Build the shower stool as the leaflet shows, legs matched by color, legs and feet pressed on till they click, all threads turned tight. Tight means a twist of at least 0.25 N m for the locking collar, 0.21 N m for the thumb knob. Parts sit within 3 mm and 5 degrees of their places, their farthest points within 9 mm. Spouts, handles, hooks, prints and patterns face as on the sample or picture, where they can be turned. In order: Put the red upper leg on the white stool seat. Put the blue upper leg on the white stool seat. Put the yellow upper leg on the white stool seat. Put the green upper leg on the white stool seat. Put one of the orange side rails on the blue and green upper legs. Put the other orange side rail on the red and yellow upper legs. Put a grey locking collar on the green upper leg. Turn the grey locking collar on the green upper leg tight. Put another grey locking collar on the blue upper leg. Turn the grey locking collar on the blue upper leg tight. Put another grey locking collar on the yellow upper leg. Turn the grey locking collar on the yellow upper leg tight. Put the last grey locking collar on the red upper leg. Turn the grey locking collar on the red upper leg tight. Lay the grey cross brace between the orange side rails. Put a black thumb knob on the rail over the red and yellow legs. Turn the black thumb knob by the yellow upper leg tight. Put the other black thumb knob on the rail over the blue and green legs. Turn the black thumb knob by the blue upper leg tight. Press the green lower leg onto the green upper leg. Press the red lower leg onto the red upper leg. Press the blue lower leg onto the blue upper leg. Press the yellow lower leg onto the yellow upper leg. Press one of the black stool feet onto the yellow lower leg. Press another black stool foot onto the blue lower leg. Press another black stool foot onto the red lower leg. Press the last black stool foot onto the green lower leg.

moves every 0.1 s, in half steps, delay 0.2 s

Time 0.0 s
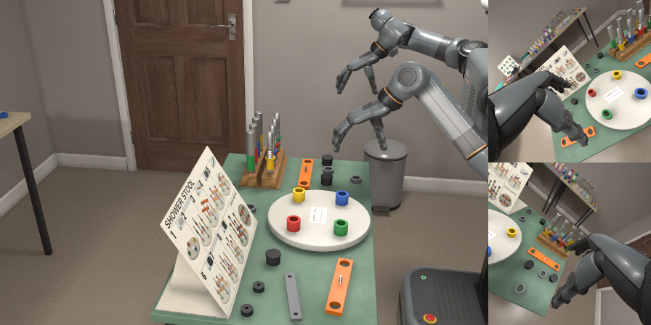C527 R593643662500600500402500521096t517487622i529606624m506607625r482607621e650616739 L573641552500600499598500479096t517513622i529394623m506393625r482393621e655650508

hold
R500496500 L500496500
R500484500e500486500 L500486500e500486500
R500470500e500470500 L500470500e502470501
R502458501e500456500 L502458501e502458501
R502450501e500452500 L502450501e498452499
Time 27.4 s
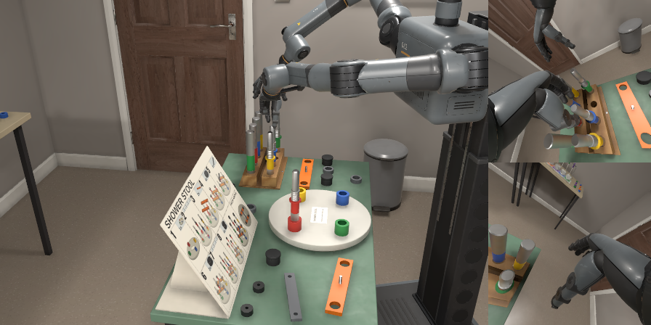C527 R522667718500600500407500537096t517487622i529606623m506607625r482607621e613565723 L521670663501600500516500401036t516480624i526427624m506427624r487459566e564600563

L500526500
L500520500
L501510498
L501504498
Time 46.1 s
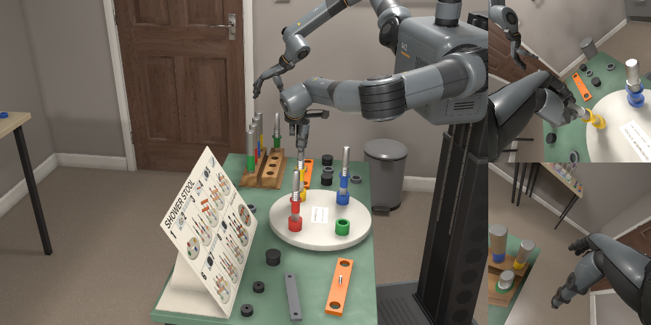C527 R522667718500600500407500537096t517487622i529606623m506607625r482607621e613565723 L541669611499600502481502402011t516469623i525440625m506442624r486458556e573594512

L500512500
L500512500
L500508500
hold
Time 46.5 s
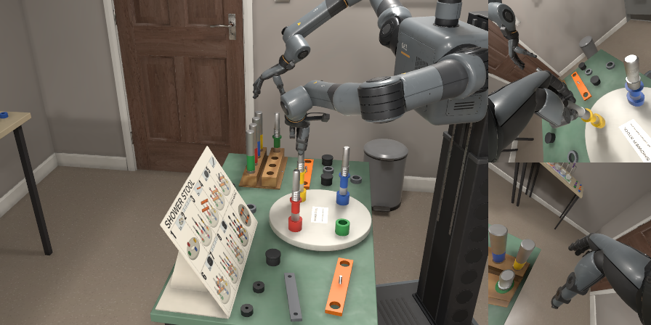C527 R522667718500600500407500537096t517487622i529606623m506607625r482607621e613565723 L541671611498600502481501402011t516469623i525440625m506442624r486458556e572596512

L501504498
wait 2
L501506498
L501512498
L501518498
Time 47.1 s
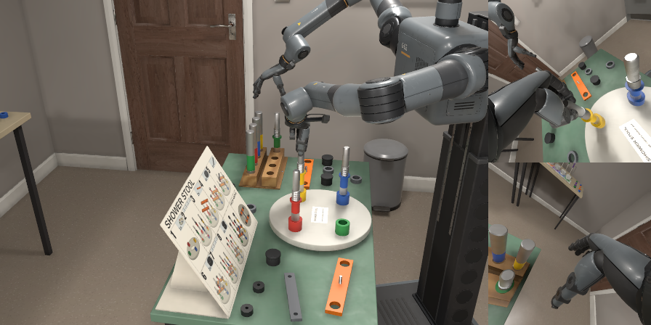C527 R522667718500600500407500537096t517487622i529606623m506607625r482607621e613565723 L541672611498600502481501402011t516469623i525440625m506442624r486458556e572596512

L501524498t505471488m500513494
L501528496
L501530496t504470487m500514493
L501530498t504468486i499517493m500514492
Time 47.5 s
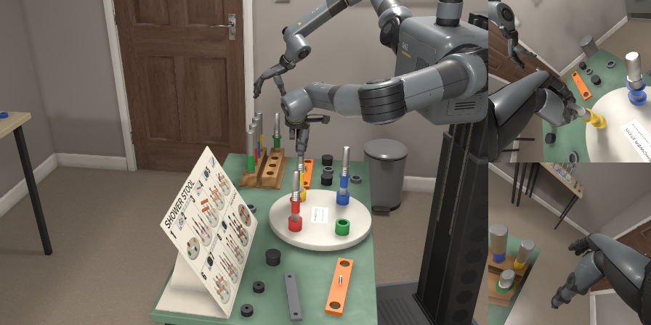C527 R522667718500600500407500537096t517487622i529606623m506607625r482607621e613565723 L541672612497600502481502402011t517469623i525441624m506443624r486458556e572596512

L501532498t504466485i499518493m500515492
Lt505464484i498519492m500516492
Lt505463483
Lm500516491
hold
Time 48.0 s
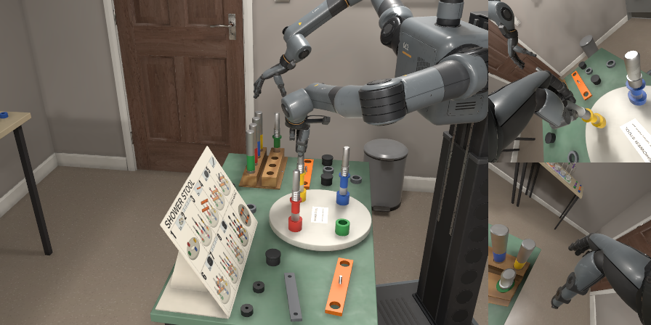C527 R522667718500600500407500537096t517487622i529606623m506607625r482607621e613565723 L541673611497600502481502402011t516470623i525441624m506443623r486458556e572597512

Lt505464483
L496504501500500500500
L498508499499500498500
L500510500497500495500t505465484m500516491
L501500498
L501494498t505466485i499518492m500515492
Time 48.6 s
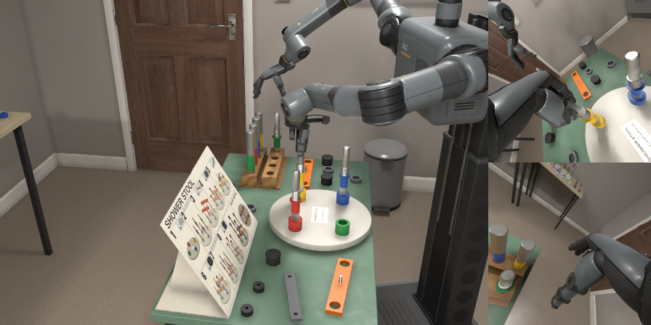C527 R522667718500600500407500537096t517487622i529606623m506607625r482607621e613565723 L541673611498600502481502402011t516469623i525441624m506443623r486458556e572597512

L500494500500500500500t504467486i499518493m500515492
Lt504468487
R501498498 Lt504469487i499517493m500514493
Lt504470488
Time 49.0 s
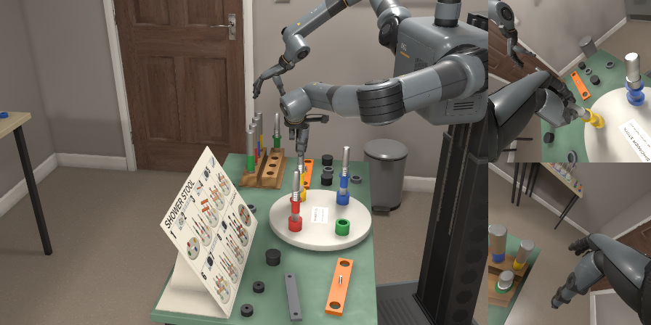C527 R521667718500600500407500537096t517487622i529606623m506607625r482607621e613565723 L541672611499600501481501402011t516469623i525441625m506443624r486458556e572597512

Lt504472489i499516494m500513493
R499500496498502501500 Lt504473489
R498500485491504501500 Lt503473490
R496500474485506502500 Li499515494m500512494
R492498464478512504500
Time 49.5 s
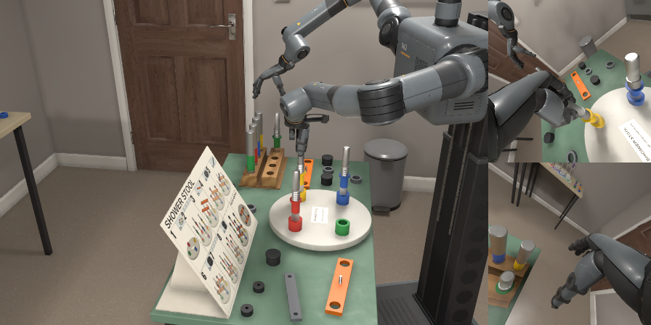C527 R521667718500600499407500537096t517487622i529606623m506607625r482607621e613565723 L541672611499600501481501402011t517469623i525440625m506442624r486458556e572597512

R487496454471516506500 Lt503474490
R484492443465520506500
R481488433458524506500
R478482428452526506500
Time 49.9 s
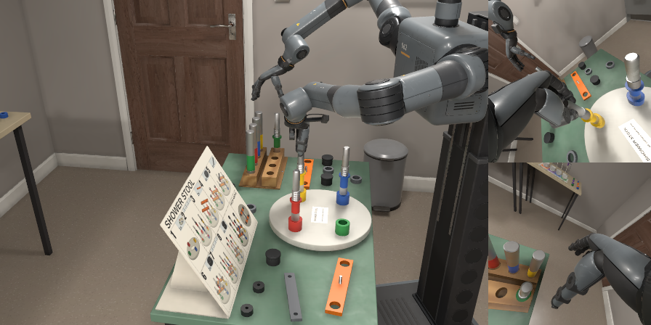C527 R519667710497599484411504544096t517487622i529606623m506607625r482607621e612566723 L541672611499600501481501402011t516469623i525440625m506442624r486458556e572597512

R475476423446532506500
R470470422440536505500
R465462422436540504500
R461454430430544502500
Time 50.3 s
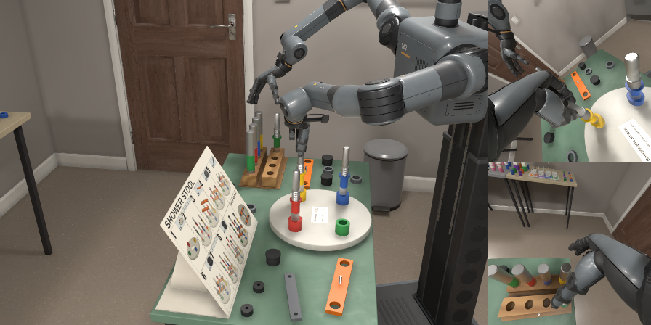C527 R514662693486587452421519558096t517487622i529606623m506607625r482607621e611568724 L541672611499600501481501402011t516469623i525440625m506442624r486458556e572597512

R459448435425548500500
R456446447421552497500
R454444459419556492500
R454444473416560489500
